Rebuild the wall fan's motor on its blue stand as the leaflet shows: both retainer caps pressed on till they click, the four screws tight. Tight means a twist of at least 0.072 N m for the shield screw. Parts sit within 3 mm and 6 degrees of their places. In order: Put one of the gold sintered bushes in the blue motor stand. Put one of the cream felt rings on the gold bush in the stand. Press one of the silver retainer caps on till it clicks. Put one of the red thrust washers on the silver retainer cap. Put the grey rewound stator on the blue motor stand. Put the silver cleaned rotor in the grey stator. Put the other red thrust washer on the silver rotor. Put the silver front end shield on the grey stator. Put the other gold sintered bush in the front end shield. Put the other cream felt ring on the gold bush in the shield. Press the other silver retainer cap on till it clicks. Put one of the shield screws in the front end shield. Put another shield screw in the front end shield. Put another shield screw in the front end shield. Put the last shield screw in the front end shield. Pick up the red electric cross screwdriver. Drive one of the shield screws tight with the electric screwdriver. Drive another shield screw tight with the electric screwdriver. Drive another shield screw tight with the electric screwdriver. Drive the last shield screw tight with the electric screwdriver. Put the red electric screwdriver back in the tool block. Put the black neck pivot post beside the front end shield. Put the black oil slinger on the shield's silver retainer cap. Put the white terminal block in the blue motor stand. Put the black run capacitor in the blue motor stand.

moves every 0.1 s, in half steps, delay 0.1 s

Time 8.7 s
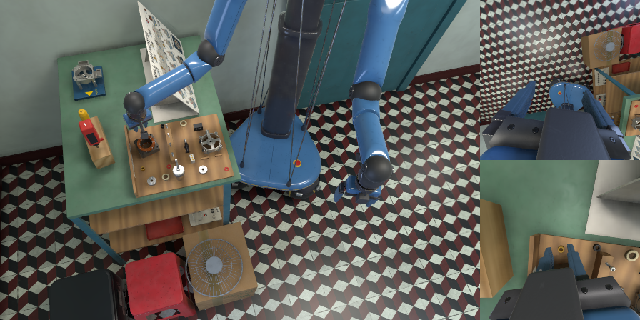C563 R419824453487597521584500554030e491753486 L608785361500600500401500516094e618744438

R500500498
hold
hold
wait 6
R500524502502500502500
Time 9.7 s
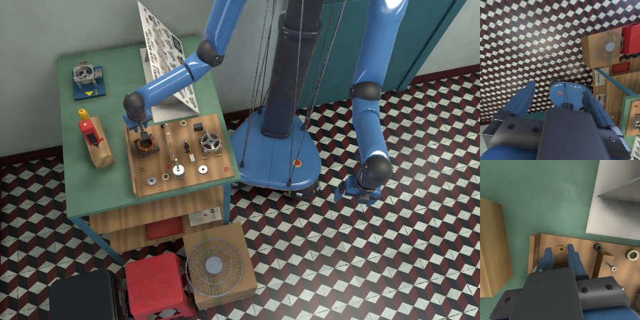C563 R419824452487597521584500554030e491753486 L608785361500600500401500516094e618744438

R501546504
R500542502
R500524500
R500510500
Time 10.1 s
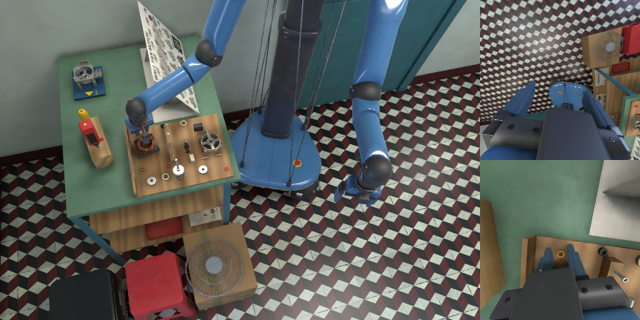C563 R419832453486597522584500554030e490752485 L608785361500600500401500516094e618744438

hold
hold
R502500502500500500470
R500500500
